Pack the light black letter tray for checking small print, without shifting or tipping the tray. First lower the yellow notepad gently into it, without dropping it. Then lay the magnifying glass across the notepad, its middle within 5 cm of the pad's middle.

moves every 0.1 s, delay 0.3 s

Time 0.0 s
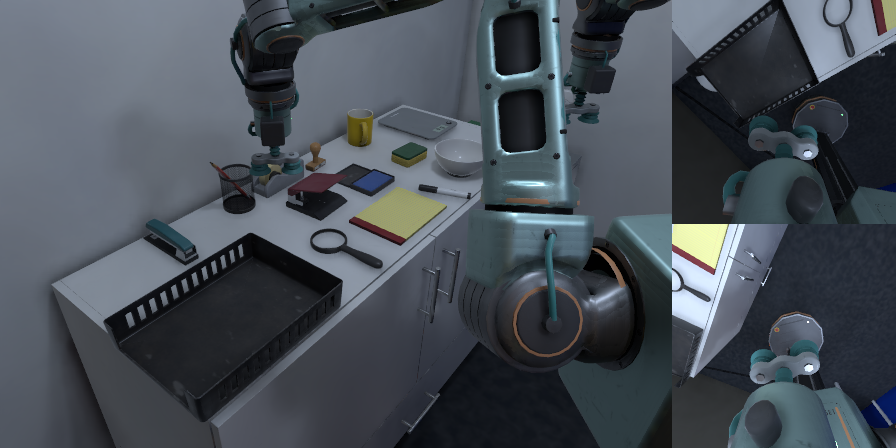C534 R597582448500600500600500508040e656514404 L476593423500600499600500510040e542513393

hold
L504503504
L509507512
L516513523
L523518532
L528521538
L530523541
L531523541
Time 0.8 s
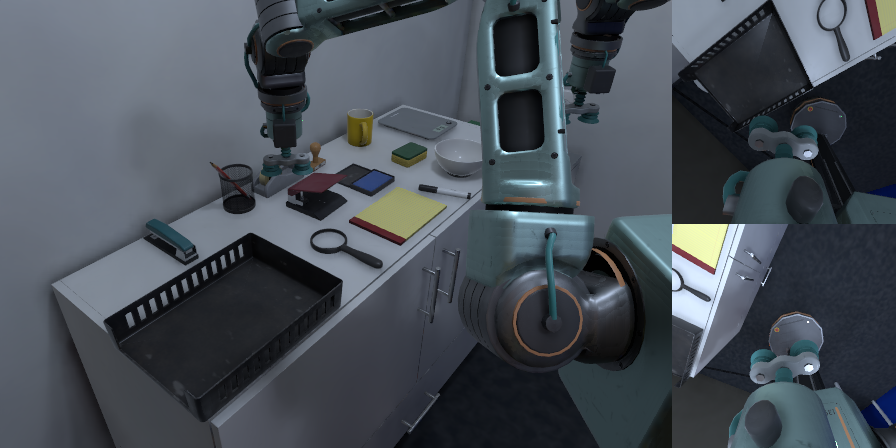C534 R597582448500600500600500508040e656514404 L483598432500600499600500510040e544516397

L530524541
L530524541
L530524541
L530523541
L530523542
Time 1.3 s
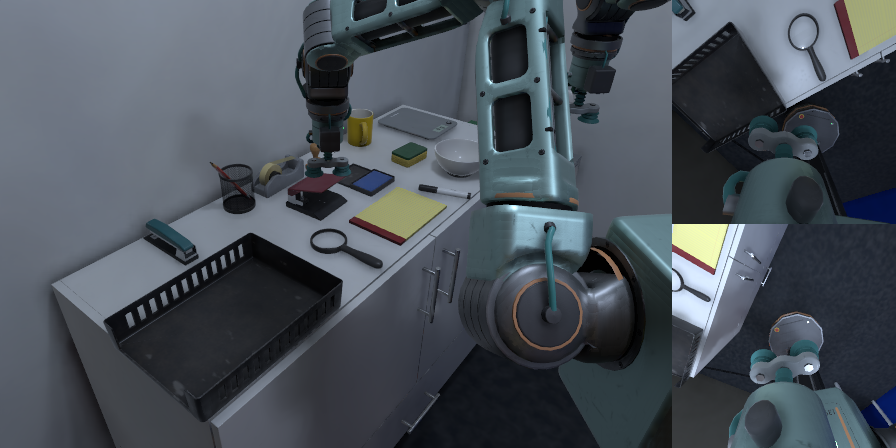C534 R597582448500600500600500508040e656514404 L500612456500600499600500510040e548523406

L530523541
L531524541
L530524541
L530524541
L530524542
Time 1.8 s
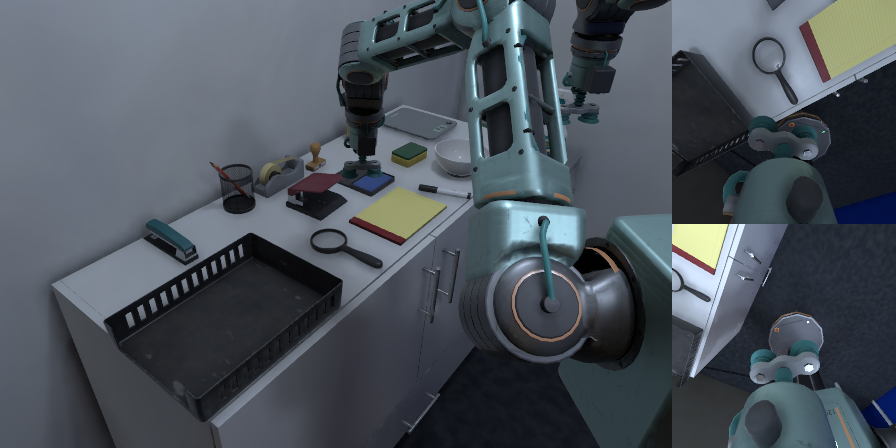C534 R597582448500600500600500508040e656514404 L515623476500600499600500510040e549534416

L530524542
L528527540
L526532537
L522539531501501500500
L517546524
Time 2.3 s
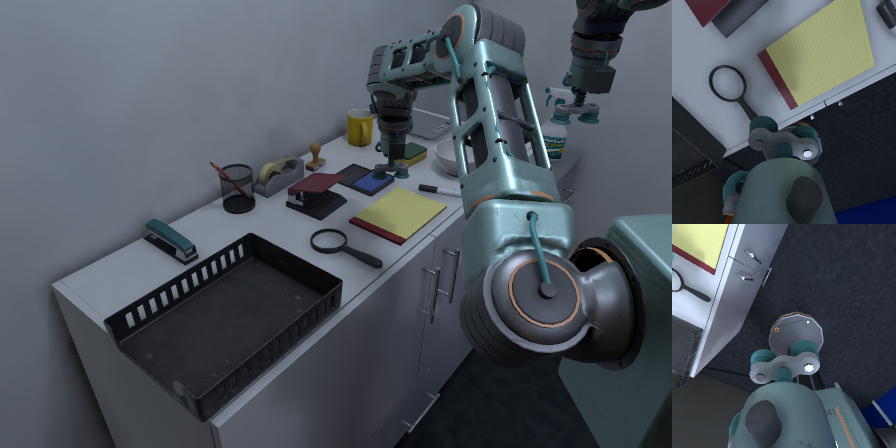C534 R597582448500600500600500508040e656514404 L531636497500600499599500510040e546552427

L510547515
L505544508
L501535503
L500526501
L500515500
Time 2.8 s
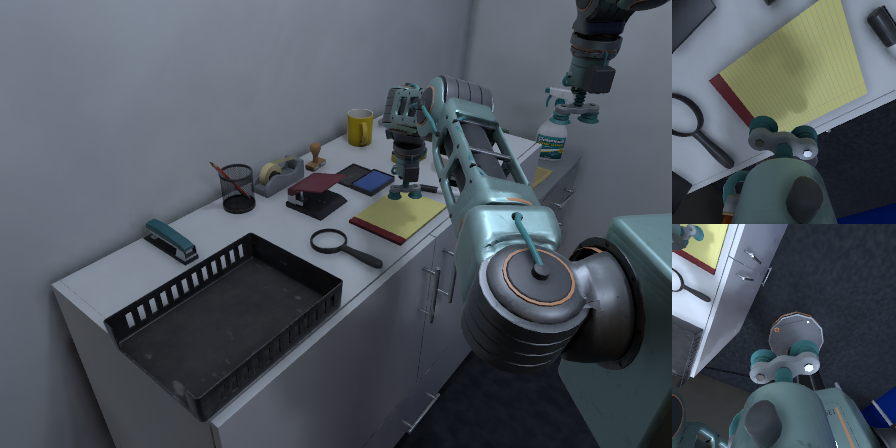C534 R597582448500600500600500508040e656514404 L539661508500600499600500509040e543578434

L500506500
hold
hold
L500500499500500500460
L500501500
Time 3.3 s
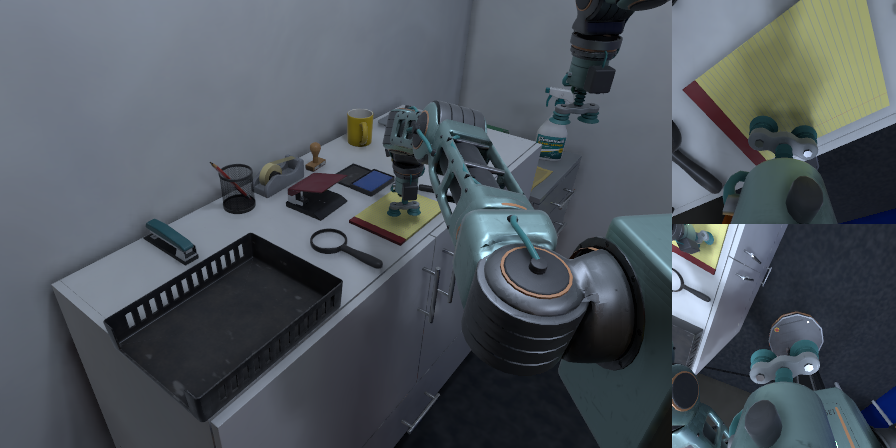C534 R597582448500600500600500508040e656514404 L539666509500600500600500509040e543584434

L500502500
L500504500
L500505500
L500505500
L500504500
L500504500
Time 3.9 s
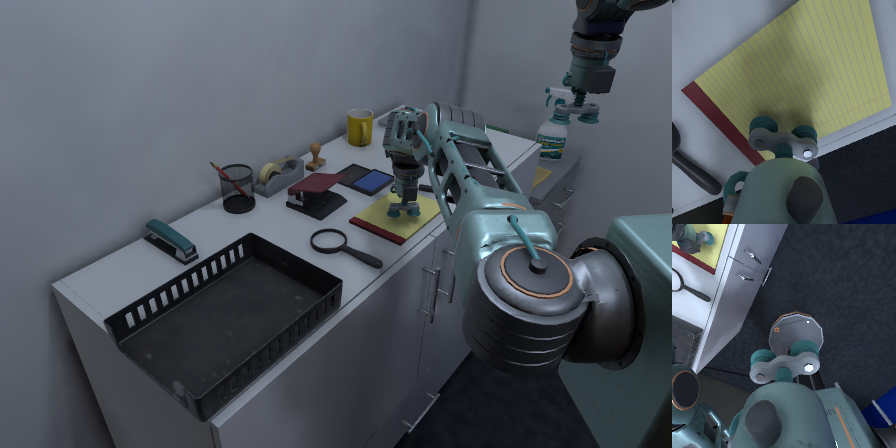C534 R597582448500600500600500508040e656514404 L539668509500600500600500509000e543585435

L500504500
L500504500
L500505500
L500506499
L500506499
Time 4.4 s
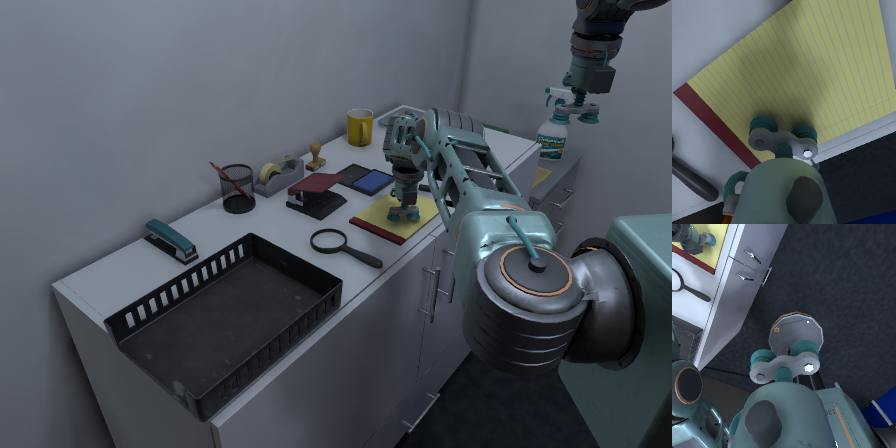C534 R597582448500600500600500508040e656514404 L539670509500600500600500509000e543587435

L500505500
L500506501
L500500500
hold
hold
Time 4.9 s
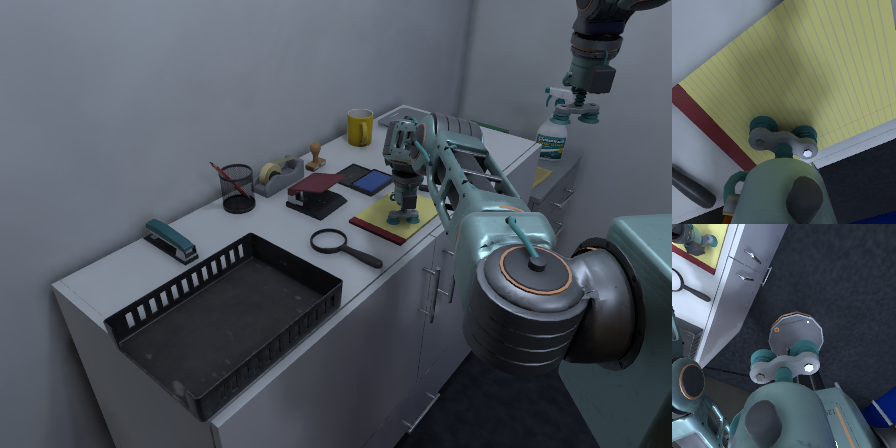C534 R597582448500600500600500508040e656514404 L539672508500600500600500509000e542589435

hold
hold
hold
L500491501
L500481501
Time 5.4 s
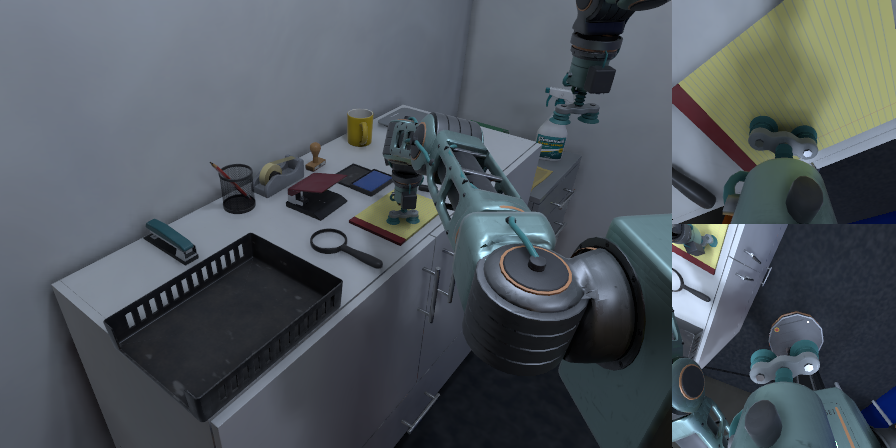C534 R597582448500600500600500508040e656514404 L539672508500600500600500509000e543588435

L500467500
L498457497
L491451490
L484454482
L474467472
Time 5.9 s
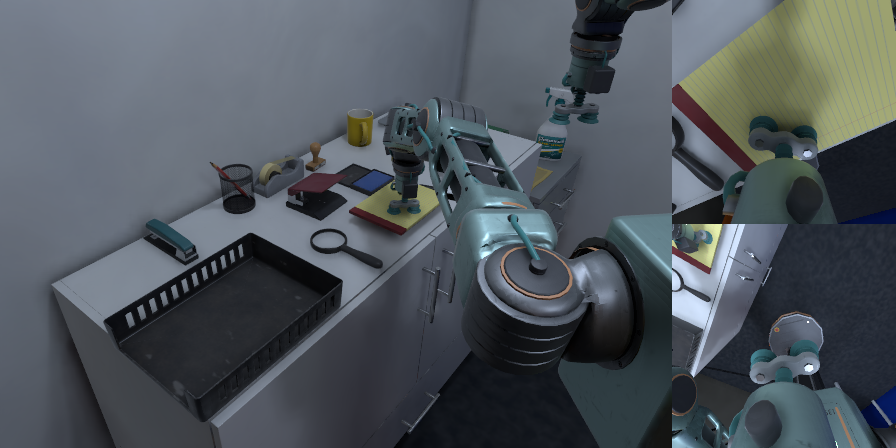C534 R597582448500600500600500508040e656514404 L539660508500600500600500509000e544578434

L466481463
L462492459
L462497459
L462500459
L462500458
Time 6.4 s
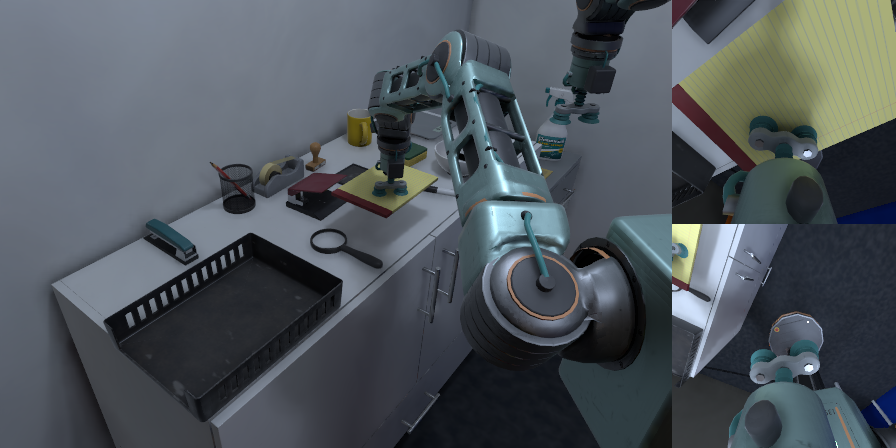C534 R597582448500600500600500509040e656514404 L523645491500600500600500509000e545554427

L462499458
L462499458500499500500e495489494
L462499459
L462499459
L462500459
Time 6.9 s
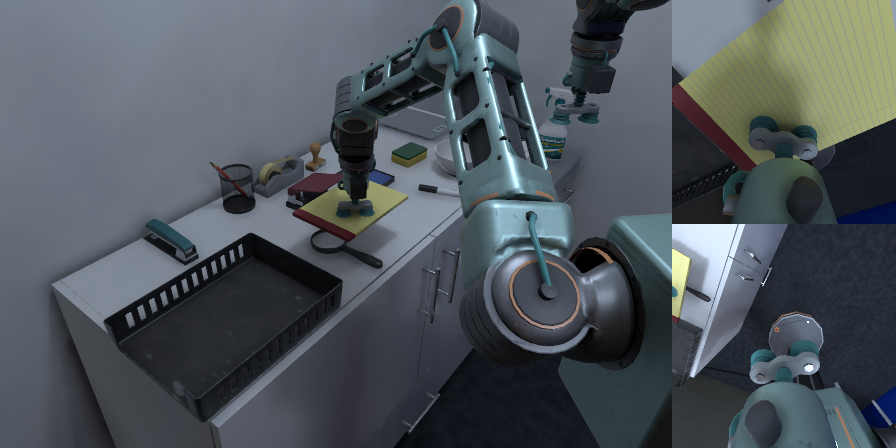C534 R597582448500600500600500508040e656514404 L505645471500600500600500509000e543545423

L462500458
L463499459
L463499459
L463499459
L462500459
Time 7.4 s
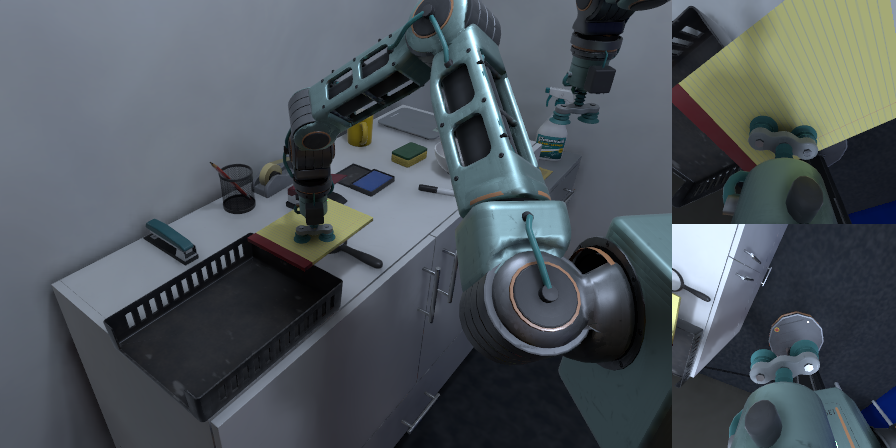C534 R597582448500600500600500508040e656514404 L485645449501600500600499510000e534541420

L462500459
L462501459
L464508460e470509495
L467517463
L475530473
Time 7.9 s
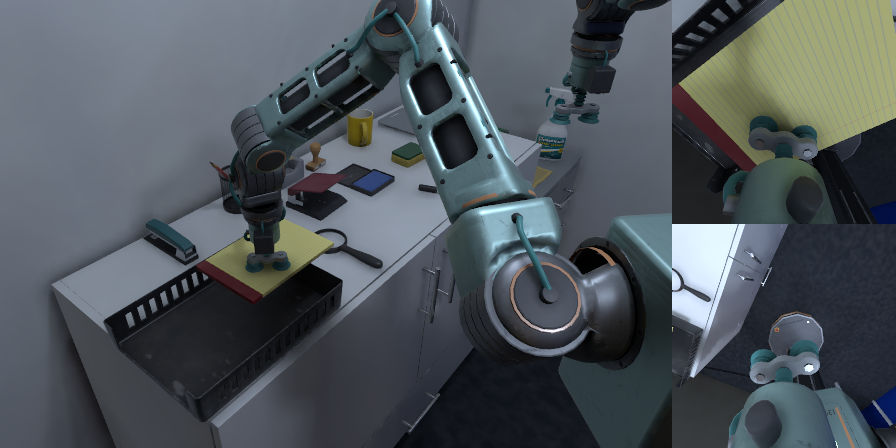C534 R597582448500600500600500508040e656514404 L463646425501600500600499509000e520540416

L484539484
L493538493
L498530498501500501500
L501522499
L501515500
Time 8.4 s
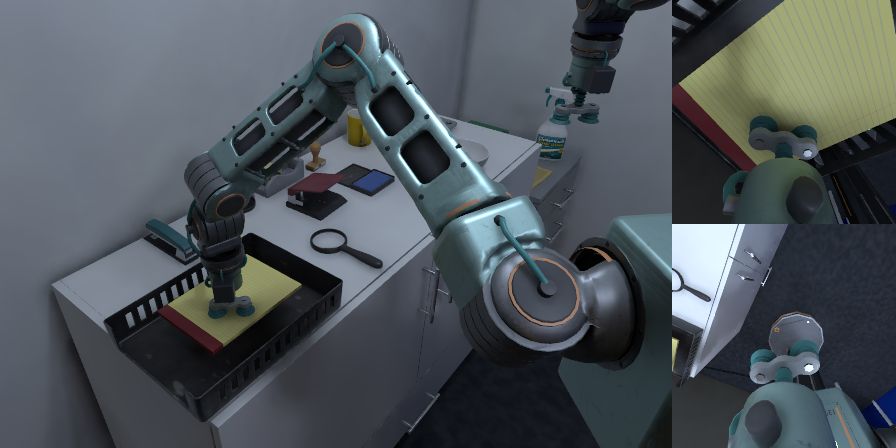C534 R597582448500600500600500508040e656514404 L453663414501600499600499509000e505552417

L500508500
hold
hold
hold
hold
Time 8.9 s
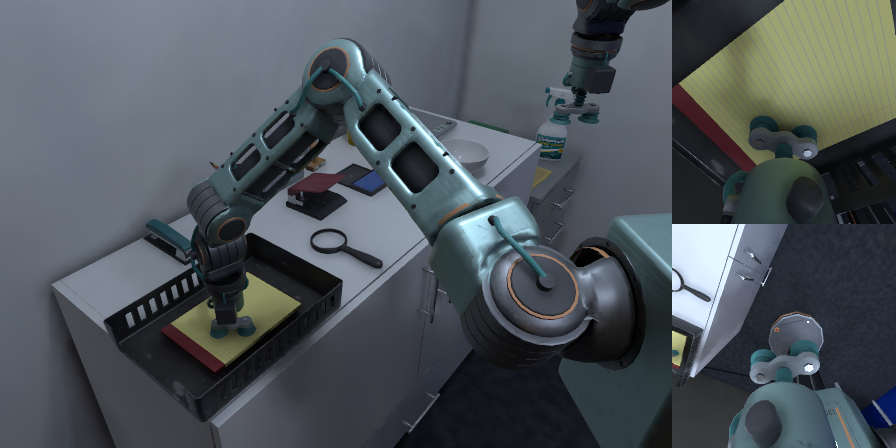C534 R597582448500600500600500508040e656514404 L453669414500600500600500509000e503558418

hold
L500501500
L500502500
L500503500
L500503500
L500503500
L500503500
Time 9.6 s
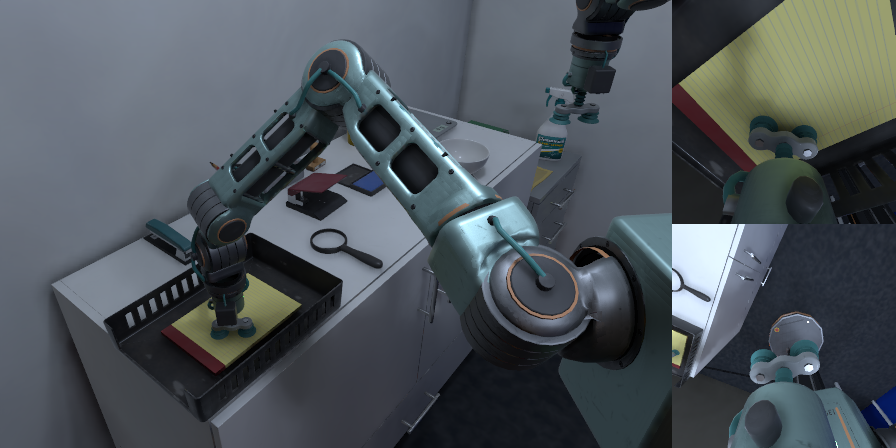C534 R597582448500600500600500508040e656514404 L453670414500600500600500509000e503558418

L500503500
L499503500
L500504500
L500500500
hold
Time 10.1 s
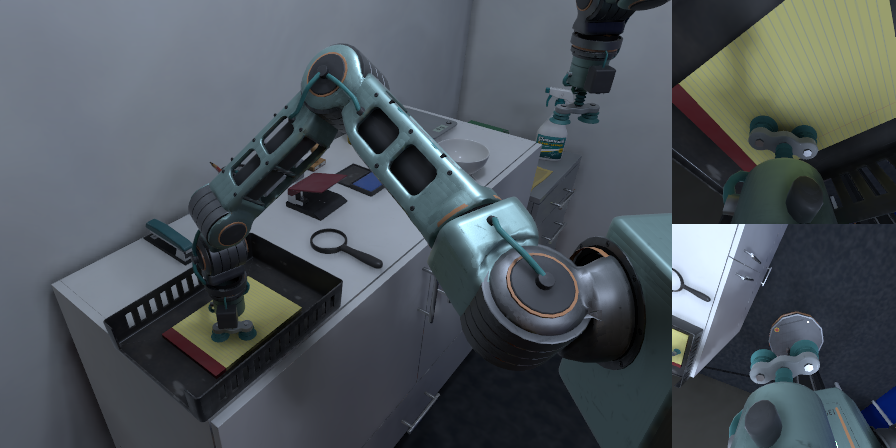C534 R597582448500600500600500508040e656514404 L454671414500600500600500509000e503559418

hold
hold
hold
hold
L499500500500500500530
hold
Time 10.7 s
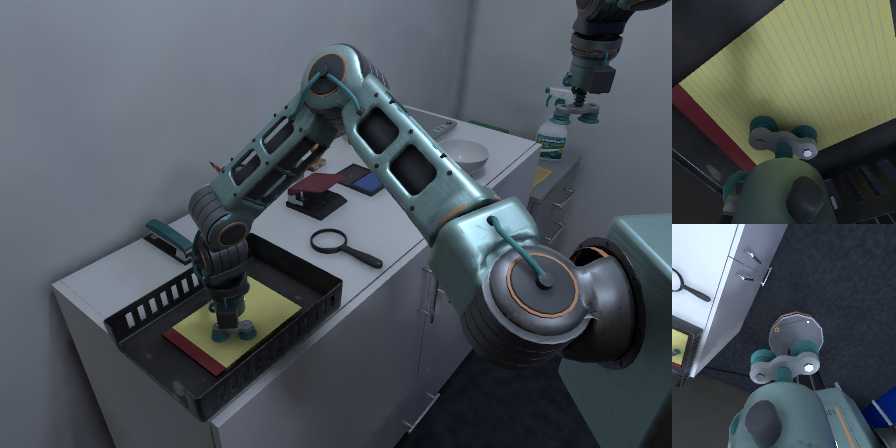C534 R597582448500600500600500508040e656514404 L454671414500600500600500509000e503559418

hold
hold
L500497500
L501488500
L501477500
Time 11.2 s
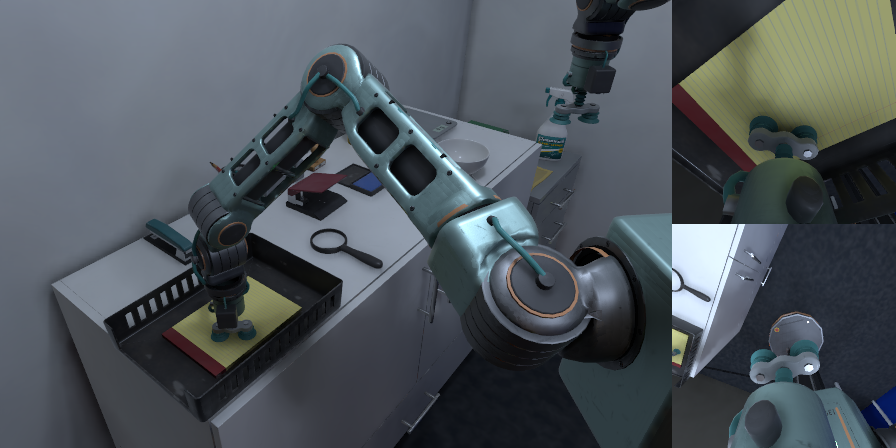C534 R597582448500600500600500508040e656514404 L453671414500600500600500509040e503559418

L502465502
L505457508
L511456518
L516463528
L521477538
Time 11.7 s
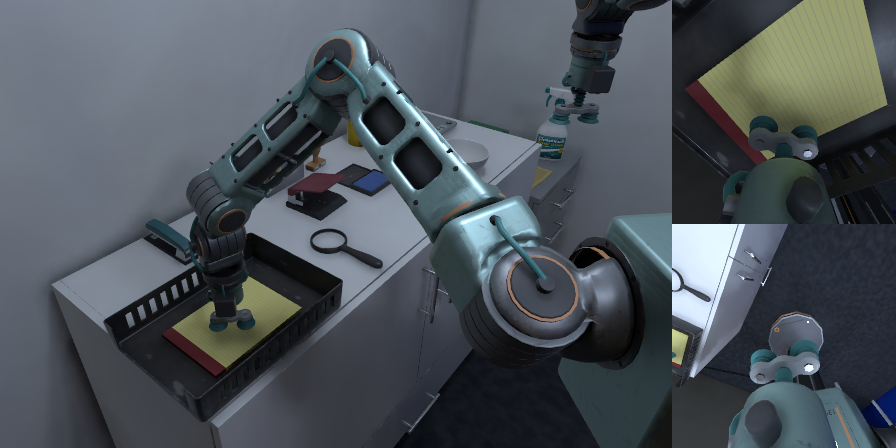C534 R597582448500600500600500508040e656514404 L454660415500600500600500509040e507549416

L524489544
L526496546
L526499546
L526500546
L527500546
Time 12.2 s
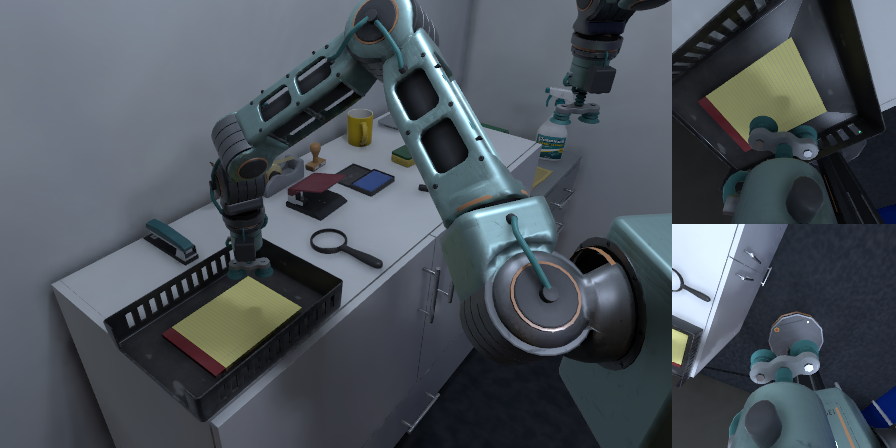C534 R597582448500600500600500508040e656514404 L465646436500600500600500509040e520542417

L527500546
L526500546
L526500546
L526501546
L526504546
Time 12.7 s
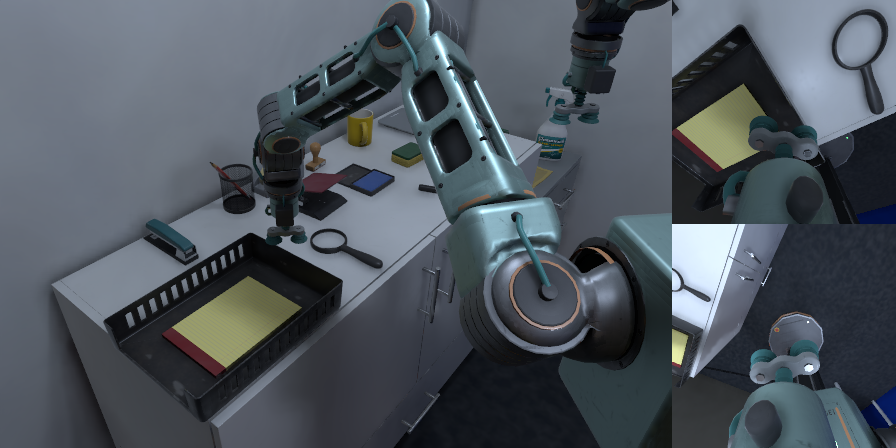C534 R597582448500600500600500508040e656514404 L479646460500600500600500510040e527545421

L525510544
L522522538
L517532529
L510537517
L504535507
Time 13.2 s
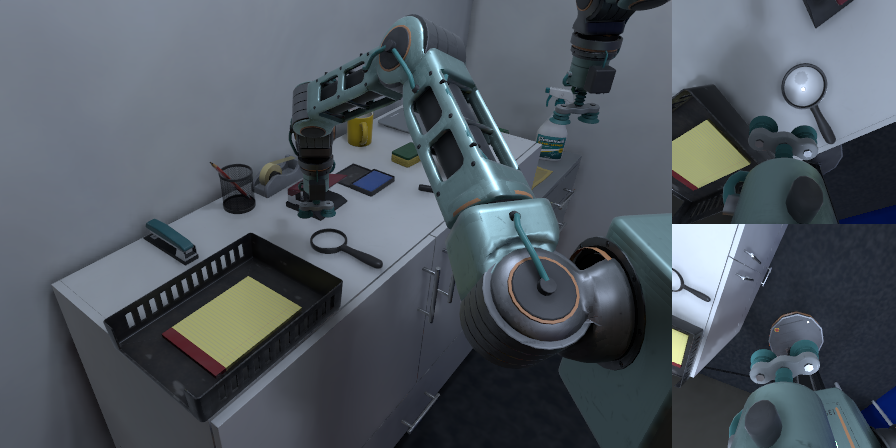C534 R597582448500600500600500508040e656514404 L492649482500600500600500510040e527556427

L500527502
L500517500
L500508499500501500500
hold
L500500500
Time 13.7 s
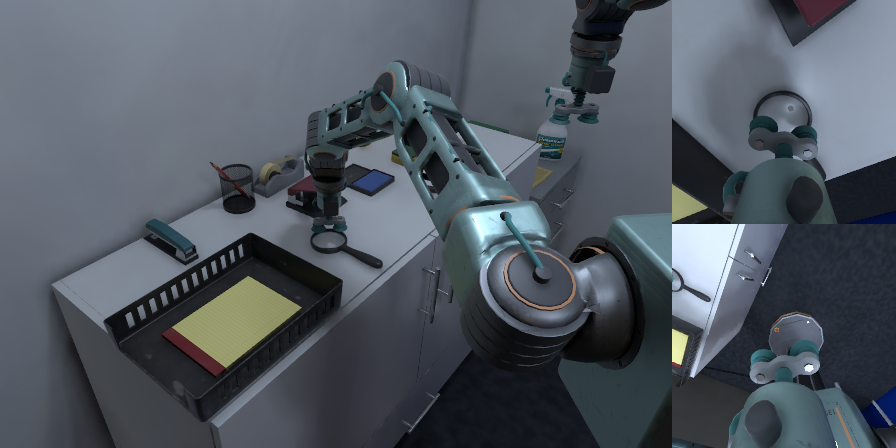C534 R597582448500600500600500508040e656514404 L495666488500600500600500510040e526569430

hold
L500501500500500500460
L499502499
L499503499
L499504499
L500505499
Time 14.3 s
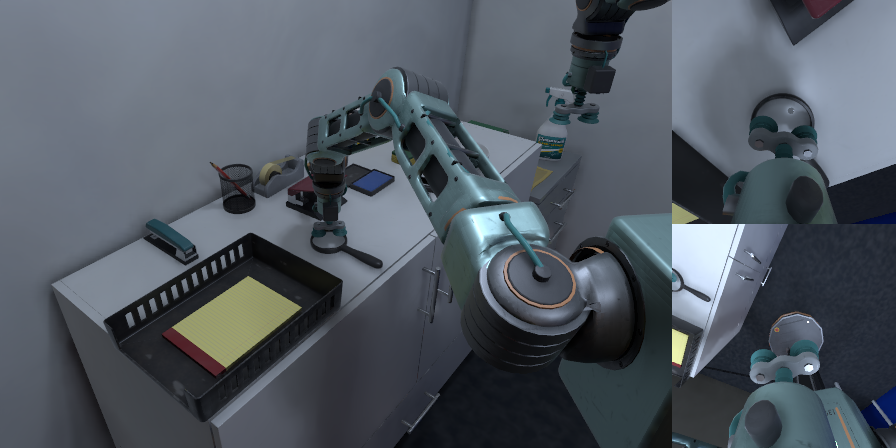C534 R597582448500600500600500508040e656514404 L495667488500600500600500509040e526570431

L500505499
L500505500
L500506500
L500506500
L500506500
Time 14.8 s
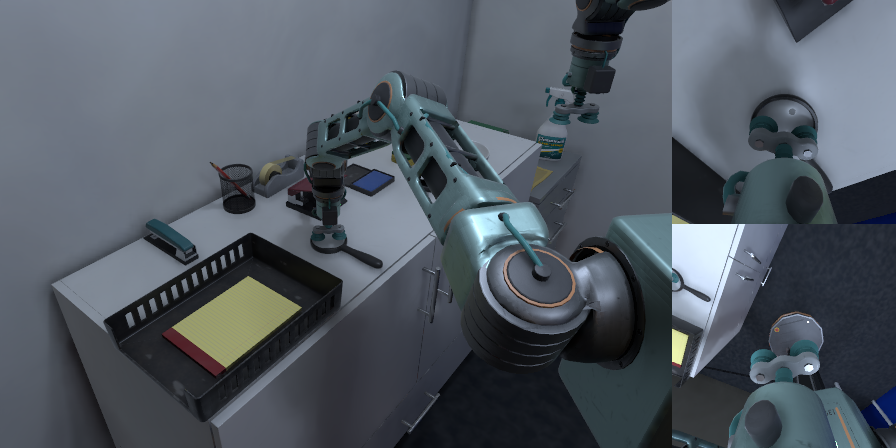C534 R597582448500600500600500508040e656514404 L495670488500600500600500509000e525572431

L500499500
L499499500
hold
hold
L500500500
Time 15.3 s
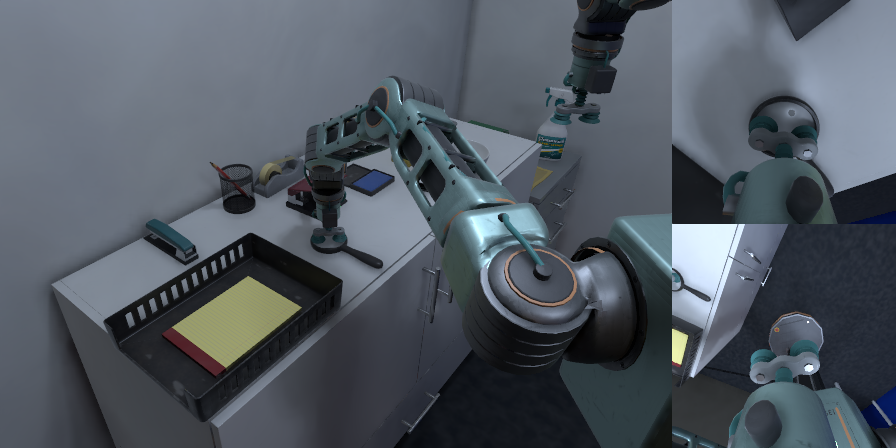C534 R597582448500600500600500508040e656514404 L495671488500600500600500509000e525572431

hold
L500498500
L500491500
L500480500
L500467499
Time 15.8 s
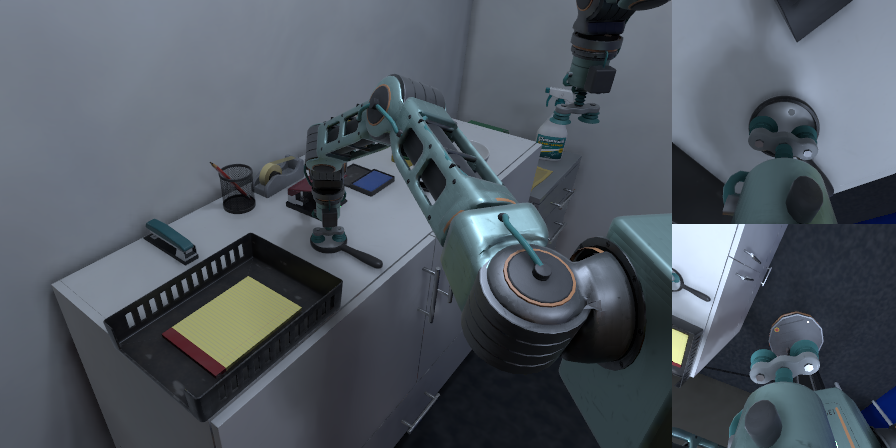C534 R597582448500600500600500508040e656514404 L495671488500600500600500509000e525572431

L497457496
L491453491
L483457482
L474470472
L467483465
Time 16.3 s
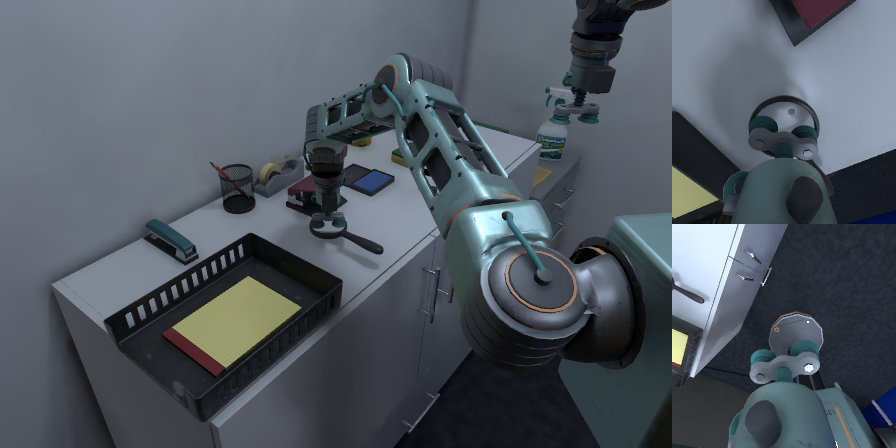C534 R597582448500600500600500508040e656514404 L494656487500600500600500509000e526559427

L463493462
L462498461
L463500460
L463500460500500500500
L463499461
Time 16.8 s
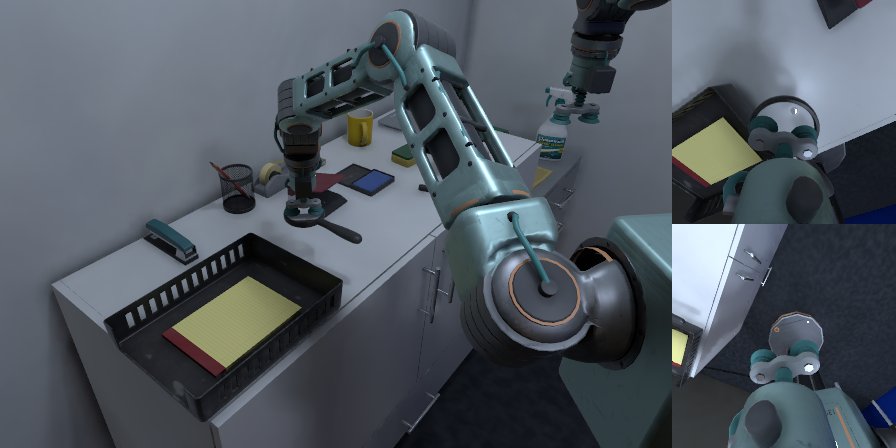C534 R597582448500600500600500508040e656514404 L476644468500600500600500509000e521548421

L463500461
L463500461
L463502461
L464508462e477508492
L468517465e477514495
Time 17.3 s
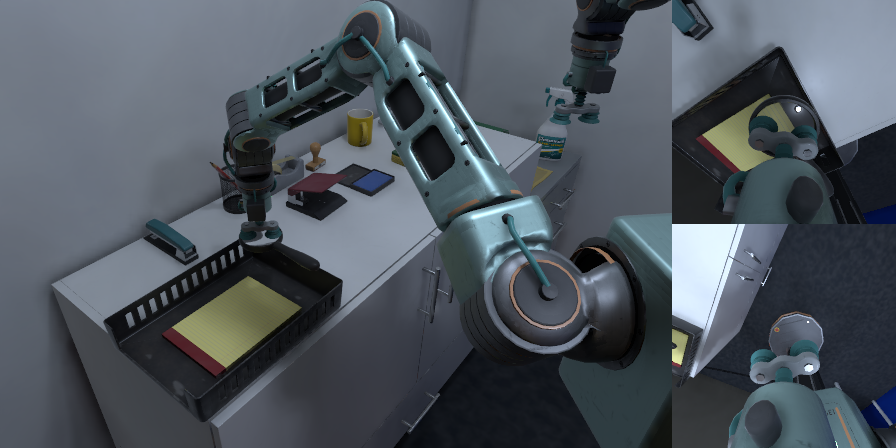C534 R597582448500600500600500508040e656514404 L457644447500600500600500509000e511545416

L476529474e478521499
L485536485
L493533493
L498526498
L500519499
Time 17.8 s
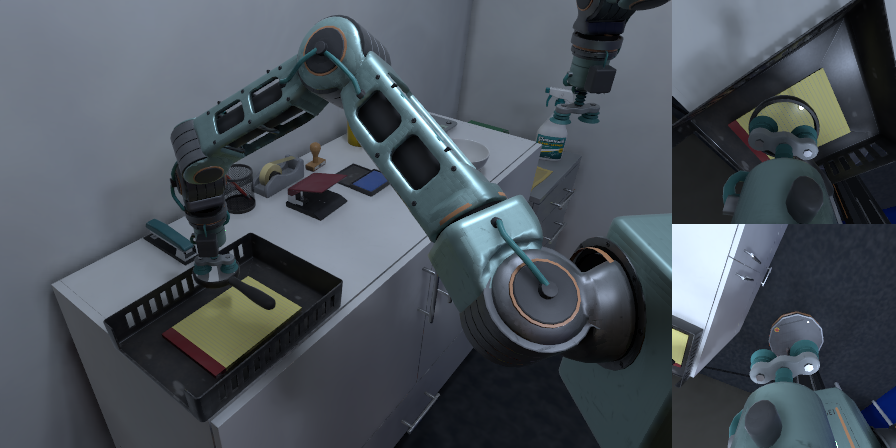C534 R597582448500600500600500508040e656514404 L442656432500600500600500509000e499554414

L500514500
L500507500
hold
hold
hold
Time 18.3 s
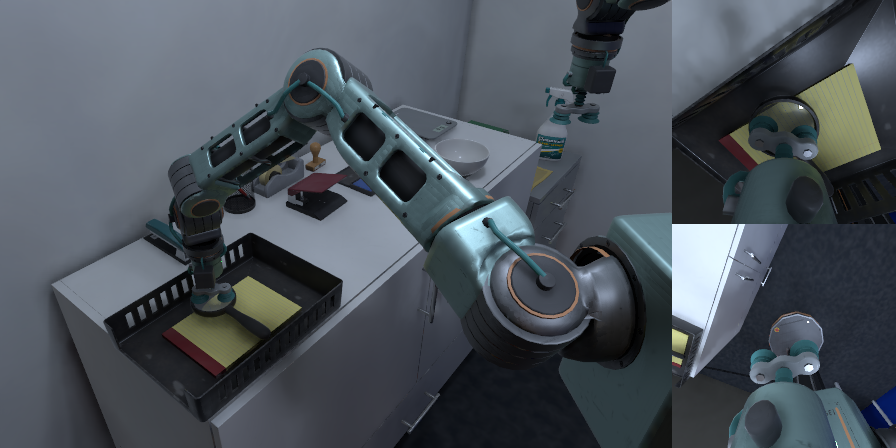C534 R597582448500600500600500508040e656514404 L442665431500600500600500509000e497560415

hold
hold
L500501500
L500503500
L500504500
L500505500
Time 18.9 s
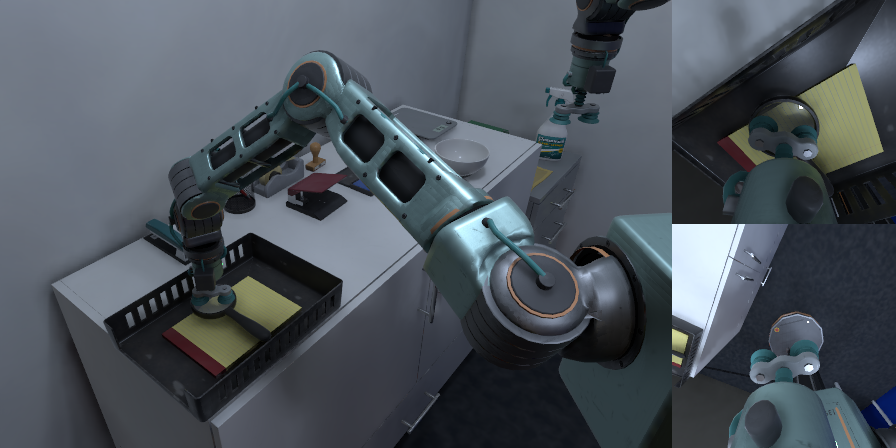C534 R597582448500600500600500508040e656514404 L442666431500600500600500509000e497560415

L500505500
L500505500
L500504500
L500505500
L500500500500500500500
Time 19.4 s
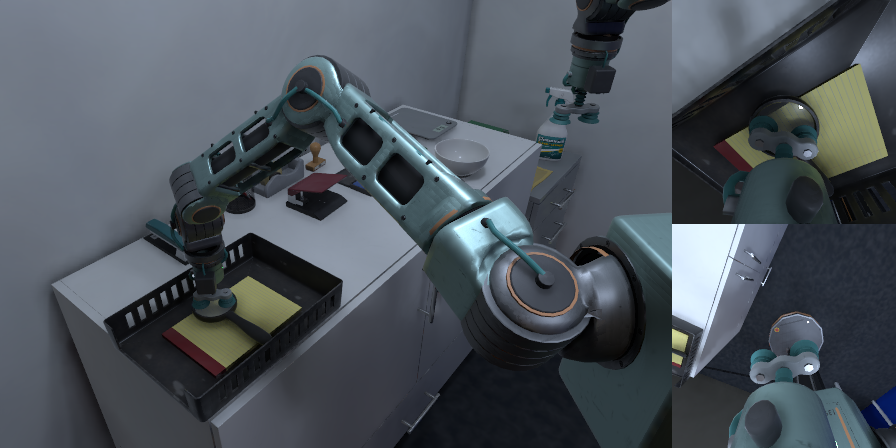C534 R597582448500600500600500508040e656514404 L442668431501600499600500509000e496562415

hold
L499500501501500501500
hold
hold
L500500500
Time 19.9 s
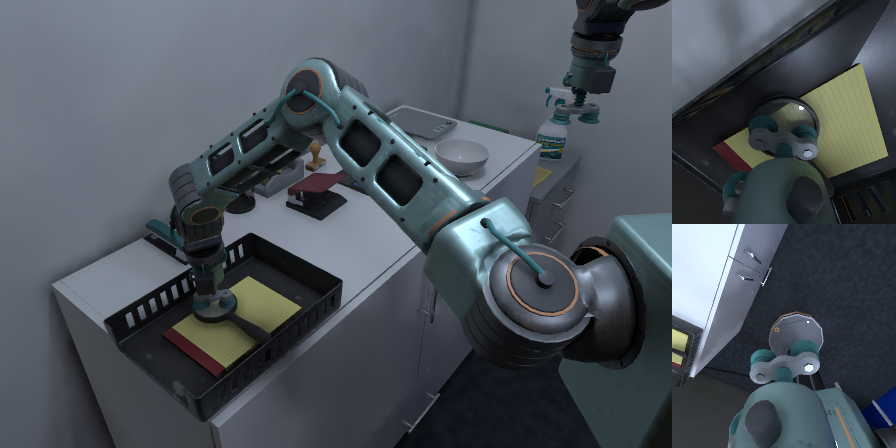C534 R597582448500600500600500508040e656514404 L442668431501600499600499509000e496563415

L500501500500500500530
L500501500501499500500
hold
L500500500501500501500
hold
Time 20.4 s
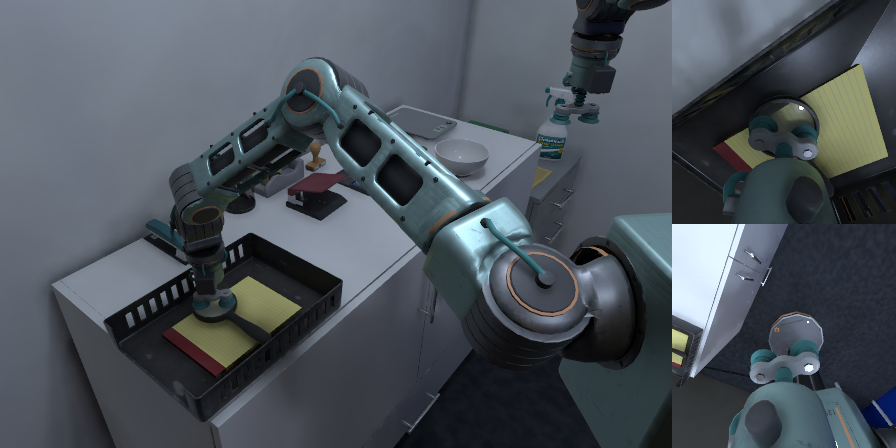C534 R597582448500600500600500508040e656514404 L442668431501600499600499509000e496562415

L500493500
L500484500
L500472499
L501461498
L504455496
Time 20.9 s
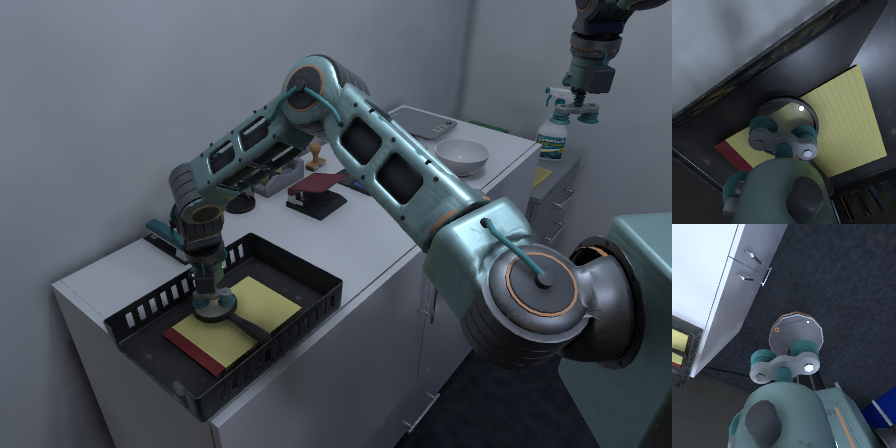C534 R597582448500600500600500508040e656514404 L442665431500600500600500509040e497560415

L507452494
L511453491
L514455489
L514462488
L513469488
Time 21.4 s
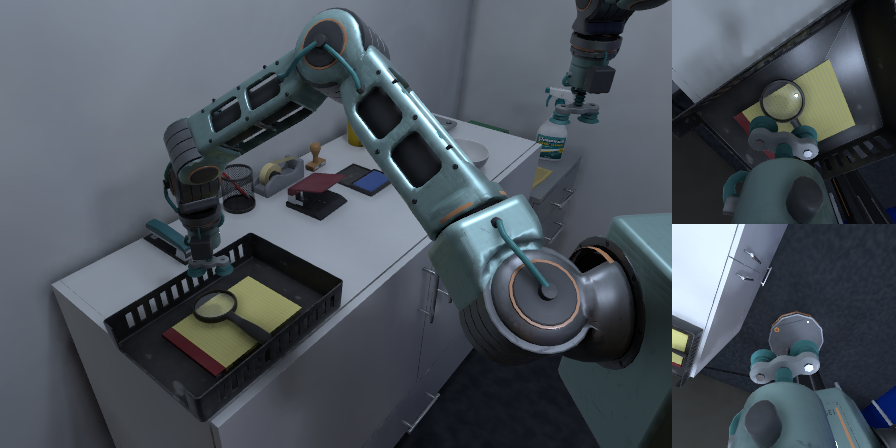C534 R597582448500600500600500508040e656514404 L444642429500600501600500509040e504543410

L511477490
L508485493
L505492497
L502497499
hold
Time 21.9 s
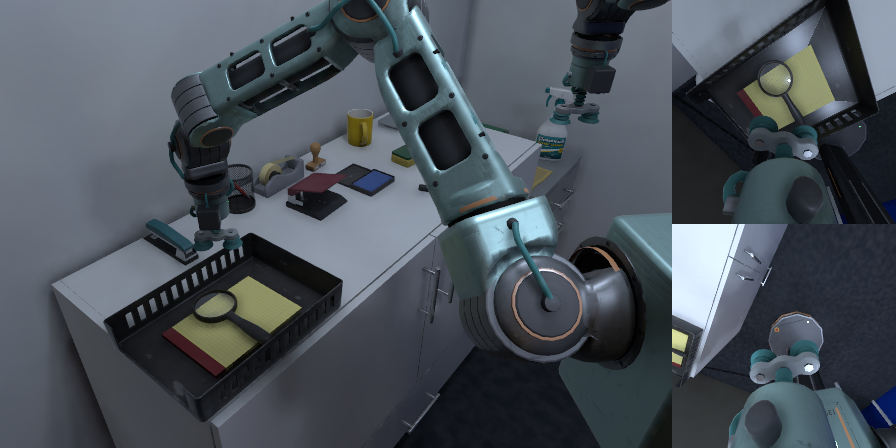C534 R597582448500600500600500508040e656514404 L451627423500600500600500509040e513531406

hold
hold
hold
hold
hold
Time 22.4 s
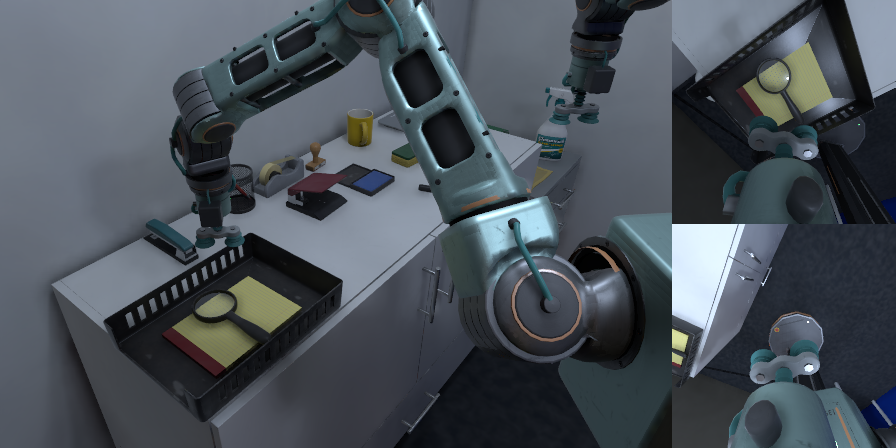C534 R597582448500600500600500508040e656514404 L451626423500600500600500509040e513531406

hold
hold
hold
hold
hold
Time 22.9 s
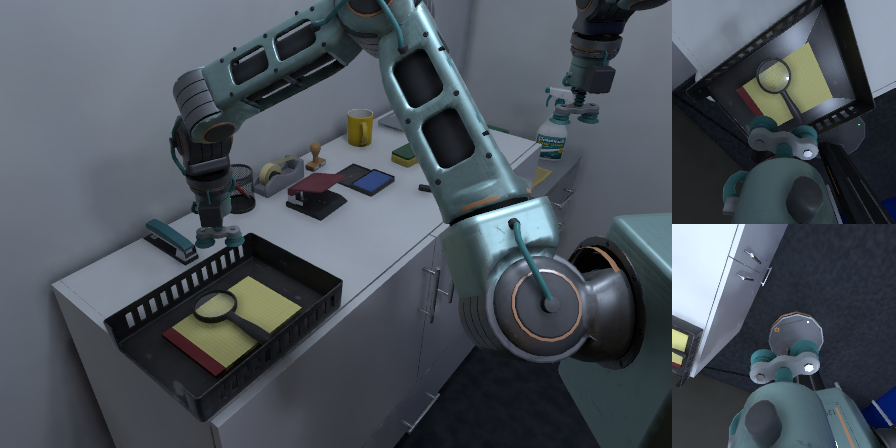C534 R597582448500600500600500508040e656514404 L451626423500600500600500509040e513531406

done
